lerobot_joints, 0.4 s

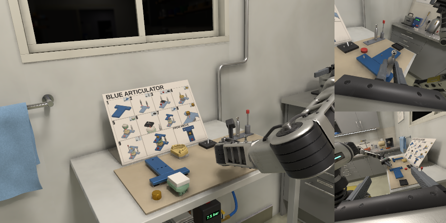R joints 22 26 8 124 -69 89 -37, 342 -116 270, 0 99 -15, 100 1 6, 110. L joints 107 117 -136 118 -25 42 -104, 317 315 79, 57 -76 -31, -80 -60 0, 17. Torso joints 441. Base. Camera -372 860 474, 90 -34 -28, -38 -92 -8
{"right_j1.pos": 21.6, "right_j2.pos": 25.6, "right_j3.pos": 8.0, "right_j4.pos": 124.3, "right_j5.pos": -68.9, "right_j6.pos": 89.0, "right_j7.pos": -37.2, "right_grip.pos": 100, "left_j1.pos": 107.3, "left_j2.pos": 117.0, "left_j3.pos": -136.4, "left_j4.pos": 117.6, "left_j5.pos": -25.0, "left_j6.pos": 42.3, "left_j7.pos": -104.2, "left_grip.pos": 15, "t1.pos": 441.1, "forward.pos": 0.0, "left.pos": 0.0, "turn_left.pos": 0.0}

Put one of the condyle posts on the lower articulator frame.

{"right_j1.pos": 21.6, "right_j2.pos": 25.6, "right_j3.pos": 8.0, "right_j4.pos": 124.3, "right_j5.pos": -68.9, "right_j6.pos": 89.0, "right_j7.pos": -37.2, "right_grip.pos": 100, "left_j1.pos": 107.3, "left_j2.pos": 117.0, "left_j3.pos": -136.4, "left_j4.pos": 117.6, "left_j5.pos": -25.0, "left_j6.pos": 42.3, "left_j7.pos": -104.2, "left_grip.pos": 35, "t1.pos": 441.1, "forward.pos": -0.2, "left.pos": 0.0, "turn_left.pos": 0.0}
